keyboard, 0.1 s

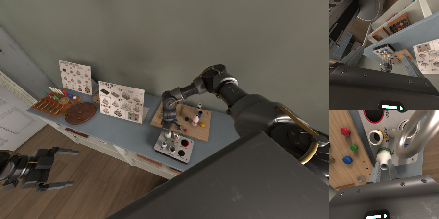R 25 687 384, 0 100 1, -38 1 -92, 21. L -375 496 114, 54 82 19, -33 0 94, 110. Base. Camera 816, 0 76 65, 100 0 0

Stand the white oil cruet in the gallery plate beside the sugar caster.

R> z15
